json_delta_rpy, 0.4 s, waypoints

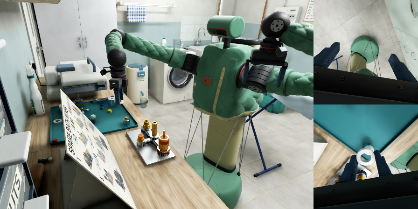R 739 -161 999, 0 0 -100, -80 -60 0, 38. L 416 361 1157, -1 0 -100, 50 -86 0, 110. Base. Camera 1226 622 1384, -63 -66 -41, -73 68 2

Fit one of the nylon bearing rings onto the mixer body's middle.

{"right": {"position": {"x": -12.6, "y": 164.4, "z": 21.0}, "rotation": {"roll": 0.1, "pitch": 0.0, "yaw": 24.6}, "grip": 0.25}, "left": {"position": {"x": 0.1, "y": 0.4, "z": -0.1}}}
